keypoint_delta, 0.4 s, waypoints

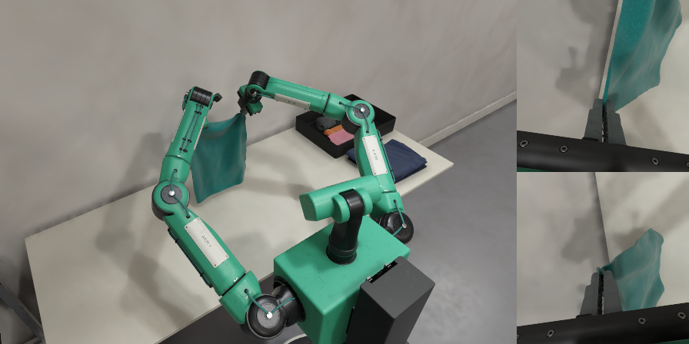R -85 776 1288, -32 83 47, 46 56 -68, 4. L -277 759 1158, -32 82 47, 47 57 -68, 3. Base. Camera 2039, -2 65 76, 100 3 0

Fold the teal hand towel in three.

R485509512502502498498497504 L484508511502502498498497504 B500500500
